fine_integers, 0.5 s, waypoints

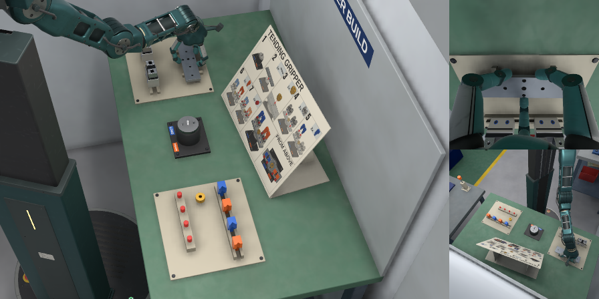R 539 -271 25, 0 0 -100, -100 7 0, 56, tips 0 -33 151, 27 16 150, -39 23 152. Base. Camera -945 -680 1548, 59 11 -80, 22 -97 2
53852,-27096,2544,-21382,23001,-13,5624,0,-3295,15089,2693,1555,15041,-3915,2261,15224,0,0,0

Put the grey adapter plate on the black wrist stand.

52053,-27572,4833,-21290,22899,-997,3976,0,-2533,14878,1430,865,14526,-1895,1120,14686,64,0,-8
